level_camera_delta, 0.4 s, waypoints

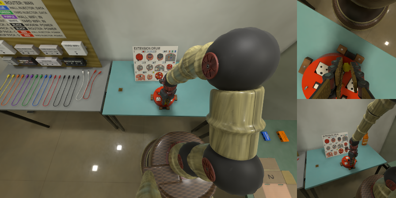R 121 793 377, 0 100 0, -86 0 -51, 17. Base. Camera 856, 0 89 45, 100 0 0

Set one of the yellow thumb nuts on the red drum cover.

R500501500501513500511
